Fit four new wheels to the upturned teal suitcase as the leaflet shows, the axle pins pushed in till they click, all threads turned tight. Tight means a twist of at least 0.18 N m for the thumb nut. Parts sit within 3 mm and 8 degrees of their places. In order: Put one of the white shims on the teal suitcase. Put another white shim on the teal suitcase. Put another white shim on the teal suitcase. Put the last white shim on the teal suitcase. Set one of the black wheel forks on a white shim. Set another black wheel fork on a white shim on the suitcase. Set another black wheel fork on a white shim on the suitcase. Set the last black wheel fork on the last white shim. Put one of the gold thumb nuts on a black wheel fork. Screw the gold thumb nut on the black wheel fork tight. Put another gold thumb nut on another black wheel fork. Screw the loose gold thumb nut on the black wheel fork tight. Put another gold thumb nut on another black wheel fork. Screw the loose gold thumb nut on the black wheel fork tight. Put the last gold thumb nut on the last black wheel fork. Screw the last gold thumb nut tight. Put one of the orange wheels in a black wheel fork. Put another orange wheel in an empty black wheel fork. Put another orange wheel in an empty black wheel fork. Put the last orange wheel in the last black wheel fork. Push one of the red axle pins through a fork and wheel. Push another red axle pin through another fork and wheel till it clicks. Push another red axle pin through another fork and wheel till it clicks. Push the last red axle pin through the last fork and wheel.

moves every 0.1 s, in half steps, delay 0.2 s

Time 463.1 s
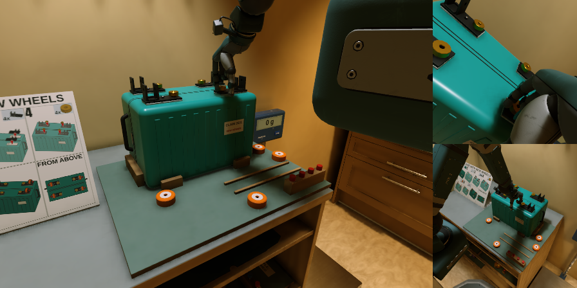C524 R503531416502600497456503590044t515506624i515587625m507544574e538401354

R522500528500508500500
R536500519500510500500
R541500509500510500500
R536500500
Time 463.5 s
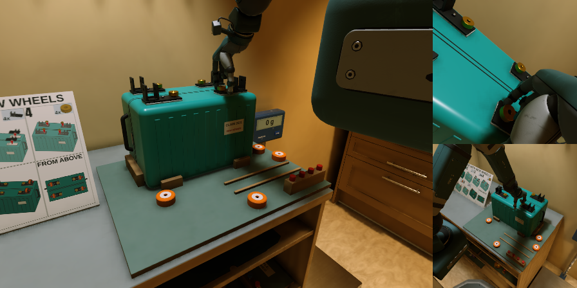C524 R506531421501600497459503591046t515506624i516590625m507544574e539402356

R522500501500504500500i499495500
R495500510500500500500i500498500
R473500520500496500500
R459500510500492500500i500501500
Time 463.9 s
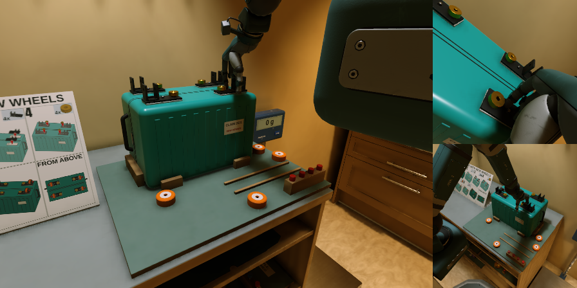C524 R510531422501600497462504593044t515506624i515586625m507544574e541402357

R458500487500490500500
R471498465500492500500
R488500460500494500500
R504500482500500500500
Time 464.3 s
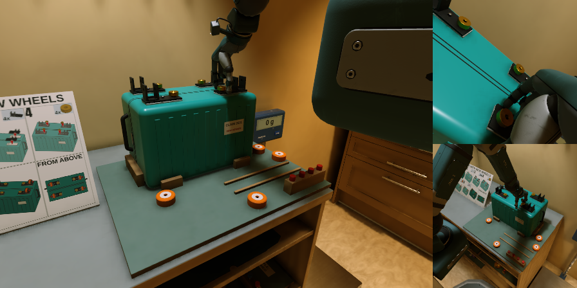C524 R502531421502600497457504590044t515506624i515587625m507544574e538402356

R513500508500504500500
R524500521500506500500
R532502521500508500500
R527500512
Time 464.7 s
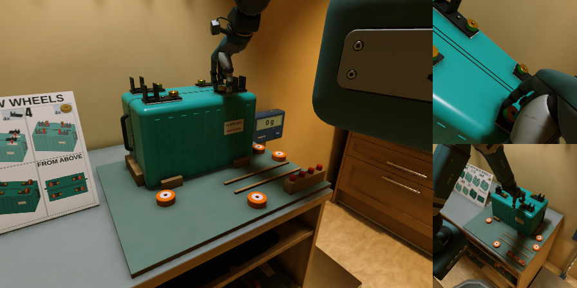C524 R504531420502600497458503591045t515506624i516589625m507544574e538402356

Ri499496500
R506500500i500495501
Ri500495501
R503500501t500505500i500497501
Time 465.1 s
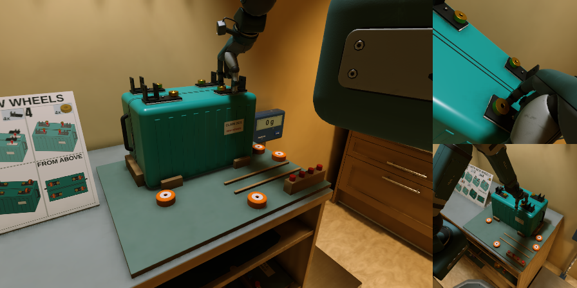C524 R508531422501600497460503592045t515506624i515589625m507544574e540402357

R501500510505492496500i501499500
R499502517511482490500t501505500i501501500
R495502516515476489500t500504500
R493502511516474486500t500504500
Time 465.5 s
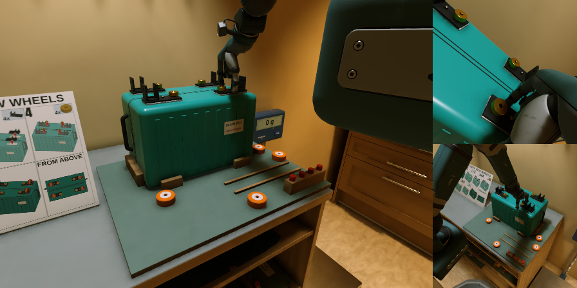C524 R508531424505600501455501589040t515511624i515588626m507544574e540403357

R492502507516474486500
R491502503516476486500t500503500
R491502503516476486500t500503500
R488502502516476486500
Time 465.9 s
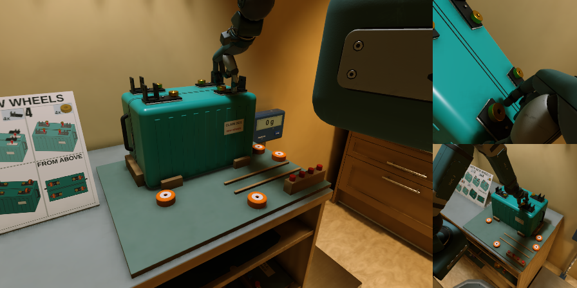C524 R507531426513598514439496579037t515514624i515589626m507544574e538404358

R487502500516476486500t500498500
R489500499516476486500t501503500i500494500m500500499
R489500499516476486500t500502500i499496500m499500500
R489502498518476485500i500496500
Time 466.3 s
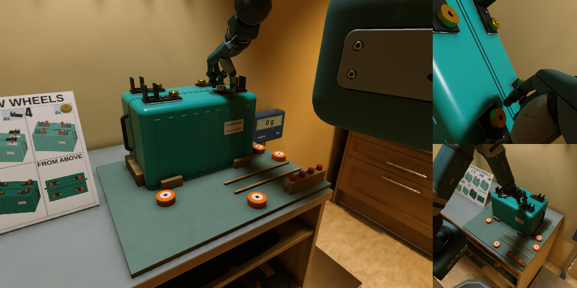C524 R505531427519594529425494566036t515515624i515588626m507544574e537405358

R490502495518476485500t500502500i500496500m500500501
R490502495518478485500t500502500i500496500
R494500494518478485500t500502500i500496500
R497502491518478483500t500503500i500495500
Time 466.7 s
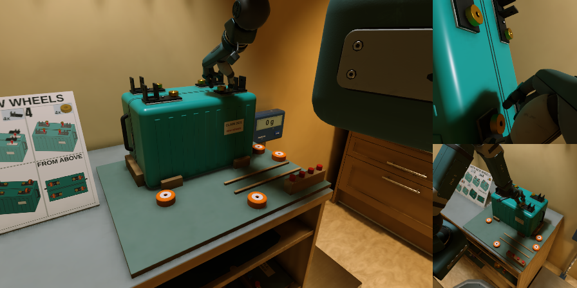C524 R502531427522587545414495552029t515519624i515582626m506544574e535406358

R502502493518480483500i500495500
R505502496516482486500t500503500i500495500
R504500499509490490500t500498500i500495500
R502500499503496497500t500497500i500495500
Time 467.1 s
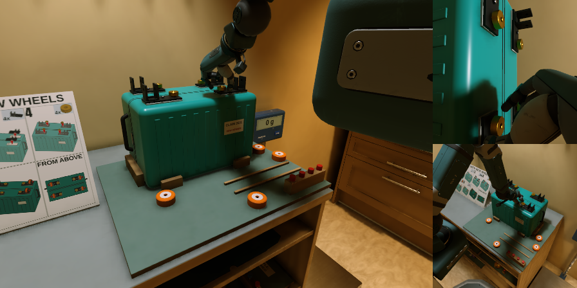C524 R503531426524578559407499538024t515521624i515577626m506544574e533407359

Ri500494500
Ri500494500
Ri500494500
Ri500494500
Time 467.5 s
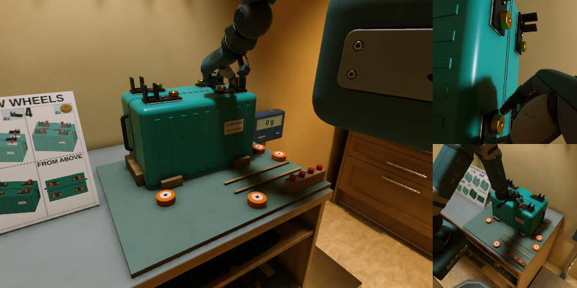C524 R503531426524576560407500536023t515519624i515570626m506544574e533407359

Ri500494500
Ri500494500
Rt501506499i501493498m500500499
Rt501514498i502486495m500500497
Rt501521495i503480492
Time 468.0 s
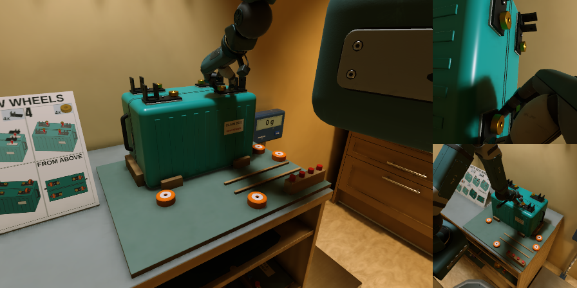C524 R503531426524576560407500536021t515519624i515565626m506544574e533407359

Rt501517496m500500497
Rt501516496i503480493m500500497
Rm500500497
Rm500500497
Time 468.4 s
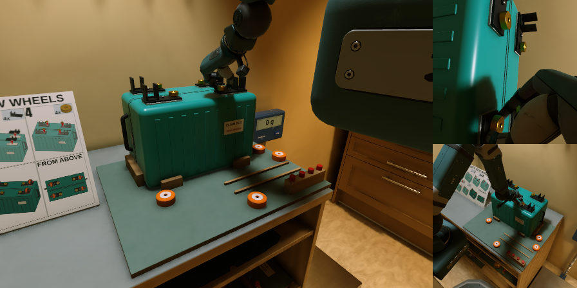C524 R503531426524576560407500536011t515527623i515562625m506544571e533407359

Rm500500497
R503498501495504504500
R503498503485512507500m500500497
R504496505476520510500
